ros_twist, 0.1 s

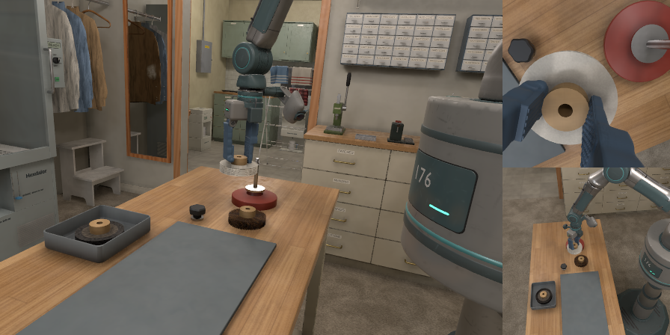R 424 -407 986, 0 0 -100, -93 -37 0, 38. Base. Camera 486 474 1202, -9 -96 -26, -100 7 7

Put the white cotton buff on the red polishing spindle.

twist: {linear: {x: -0.099, y: -0.185, z: 0.057}, angular: {x: -0.02, y: 0.01, z: -0.35}}
gripper: {position: 0.030}
cmd_vel: {linear: {x: 0.000, y: 0.000}, angular: {z: 0.00}}
